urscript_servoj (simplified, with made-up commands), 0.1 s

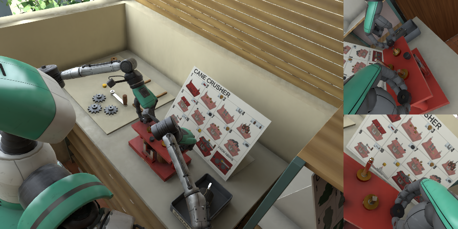R joints 84 61 -63 129 57 -90 66, 492 -177 139, -1 2 -100, 100 -8 -1, 21, tips 14 29 124, 23 66 125, 7 64 125, -10 43 56, -22 42 51. L joints 88 35 -65 93 101 -77 -36, 514 29 139, -1 0 -100, 0 100 0, 21, tips 15 -27 124, 24 -64 125, 7 -63 125, -10 -43 56, -22 -42 51. Torso joints 180. Base. Camera 9 -489 846, 59 44 -68, 66 -74 9
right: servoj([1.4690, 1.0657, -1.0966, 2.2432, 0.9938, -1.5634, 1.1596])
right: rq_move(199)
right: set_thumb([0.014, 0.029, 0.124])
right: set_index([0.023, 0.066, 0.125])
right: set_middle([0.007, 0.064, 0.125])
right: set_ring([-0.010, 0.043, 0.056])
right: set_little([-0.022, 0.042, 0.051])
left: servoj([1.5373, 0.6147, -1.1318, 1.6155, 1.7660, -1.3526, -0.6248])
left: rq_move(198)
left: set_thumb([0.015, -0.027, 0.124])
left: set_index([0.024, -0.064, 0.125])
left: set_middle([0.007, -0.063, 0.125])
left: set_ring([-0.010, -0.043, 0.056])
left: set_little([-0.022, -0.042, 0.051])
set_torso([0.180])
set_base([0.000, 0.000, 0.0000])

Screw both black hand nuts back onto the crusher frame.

right: servoj([1.5053, 0.8906, -1.1481, 2.1879, 0.8859, -1.9054, 1.5864])
right: rq_move(237)
right: set_thumb([0.016, 0.041, 0.120])
right: set_index([0.022, 0.060, 0.123])
right: set_middle([0.007, 0.059, 0.123])
right: set_ring([-0.010, 0.044, 0.055])
right: set_little([-0.021, 0.042, 0.051])
left: servoj([1.5605, 0.4651, -1.1207, 1.3741, 1.8962, -1.5981, -1.0815])
left: rq_move(238)
left: set_thumb([0.017, -0.041, 0.120])
left: set_index([0.023, -0.056, 0.123])
left: set_middle([0.006, -0.059, 0.123])
left: set_ring([-0.010, -0.043, 0.055])
left: set_little([-0.021, -0.041, 0.052])
set_torso([0.181])
set_base([0.000, 0.000, 0.0003])
